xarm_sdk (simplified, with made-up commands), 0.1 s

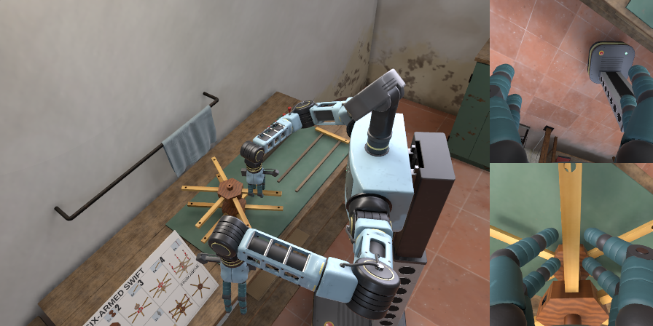R 456 -114 181, 0 1 -100, -1 100 1, 25, tips 19 -20 131, 19 21 130, -19 20 131, -19 -20 130. L 390 419 482, 0 0 -100, 0 -100 0, 112, tips 19 66 131, 19 -66 131, -19 -66 131, -19 66 131. Base. Camera 199 839 1404, 20 -65 -73, -98 -17 -11
right.set_servo_cartesian([455.6, -113.9, 180.8, 179.2, -0.2, -179.5])
right.set_gripper_position(189)
right.move_thumb(18.5, -20.4, 130.8)
right.move_index(18.6, 20.6, 130.5)
right.move_middle(-18.6, 20.3, 131.0)
right.move_ring(-18.6, -20.3, 130.4)
left.set_servo_cartesian([390.4, 419.5, 482.0, 180.0, 0.1, 0.1])
left.set_gripper_position(850)
left.move_thumb(18.6, 66.1, 131.1)
left.move_index(18.6, -66.1, 131.0)
left.move_middle(-18.6, -66.1, 131.0)
left.move_ring(-18.6, 66.1, 131.0)
base.move(0.0, 0.0, 0.0)

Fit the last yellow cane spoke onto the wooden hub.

right.set_servo_cartesian([448.1, -126.5, 204.4, 179.2, -0.3, -180.0])
right.set_gripper_position(77)
right.move_thumb(18.5, -16.4, 129.8)
right.move_index(18.6, 15.6, 129.5)
right.move_middle(-18.6, 13.3, 129.0)
right.move_ring(-18.6, -15.3, 129.4)
left.set_servo_cartesian([390.3, 419.4, 482.1, 180.0, 0.0, 0.1])
